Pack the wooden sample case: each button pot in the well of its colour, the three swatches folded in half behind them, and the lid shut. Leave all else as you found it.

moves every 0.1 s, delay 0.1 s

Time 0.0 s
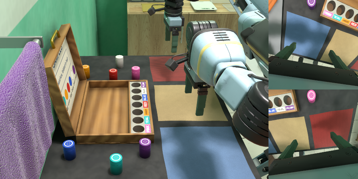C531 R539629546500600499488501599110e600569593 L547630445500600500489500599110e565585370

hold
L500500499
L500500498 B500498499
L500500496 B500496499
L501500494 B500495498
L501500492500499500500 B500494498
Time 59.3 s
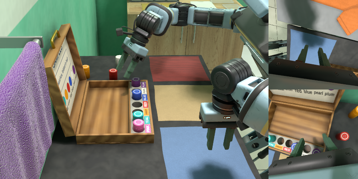C531 R490644515455586477455500589060e552610593 L557641408500600500400500497033e611606355

R492507537501514499500
R492508537501514500500
R492508536500513500500
R493507531500512500500
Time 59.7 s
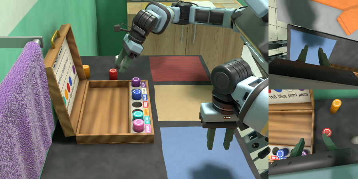C531 R486647531452587487474500597060e555611600 L557641408500600500400500497033e611606355

R495506525500510500500
R496504518500507500500e504498507
R498502511500504500500
R499501505
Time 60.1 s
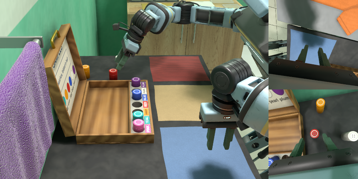C531 R484649541451587494487500599060e558612605 L558641408500600500400500497033e611606355

hold
hold
hold
R499502500
R497504500
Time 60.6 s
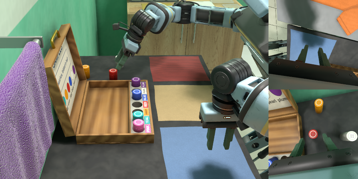C531 R484649542450587494488500599060e558612606 L558641408500600500400500497033e611606355

R496507500
R494509499
R492512499
R491514499
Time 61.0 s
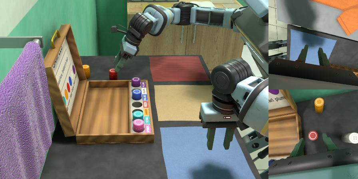C531 R481653542451587494488500599060e558614605 L558641408500600500400500497033e611606355

R492514499
R494511500
R495508500
R497505500
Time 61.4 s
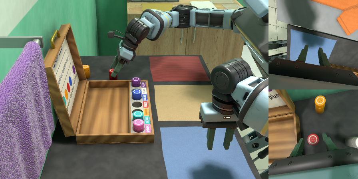C531 R478658542451587494488500599060e557616603 L557641408500600500400500497033e611606355

hold
R500501499
R500501500500500500494
R500500500
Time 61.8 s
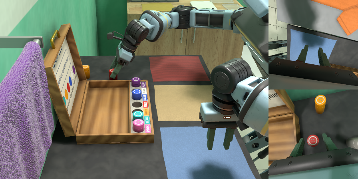C531 R478659541451587494488500599060e557617602 L558641408500600500400500497033e611606355

R500500500500500500494
hold
R500500500500500500494
hold
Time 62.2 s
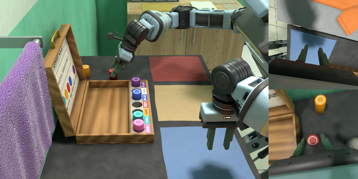C531 R478659542451587494488500599042e557617602 L558641408500600500400500497033e611606355

R500500500500500500494
hold
R500500500500500500494
hold
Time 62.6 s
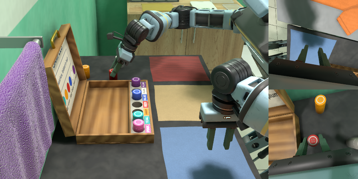C531 R478659542451587494488500599035e557617602 L558641408500600500400500497033e611606355

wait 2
R500495500500500500494
R500489500
R500482499
R501477498
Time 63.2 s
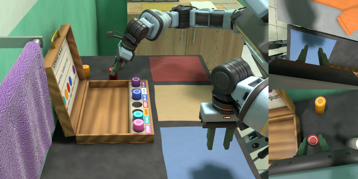C531 R478657542450587494488500599035e557616602 L557641408500600500400500497033e611606355

R502470494500498500500e497485497
R504468490500496500500e497481497
R508474481500491500500
R511483474500486500500
